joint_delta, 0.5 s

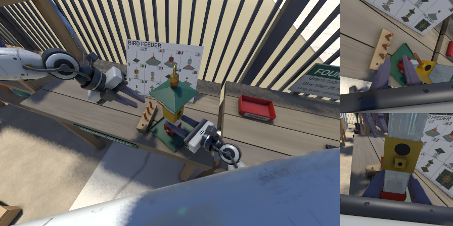R joints -28 2 -3 129 -128 39 -53, 424 -89 95, 80 55 -24, 57 -82 0, 52. L joints 112 37 -122 105 -66 36 59, 491 45 171, 17 -52 -84, 4 -84 54, 32. Torso joints 401. Base. Head -12 54. Camera 142 -15 541, 58 -13 -81, -21 -98 0

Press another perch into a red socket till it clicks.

R499499500503497501501493 L525449467640054540850500 B500500500
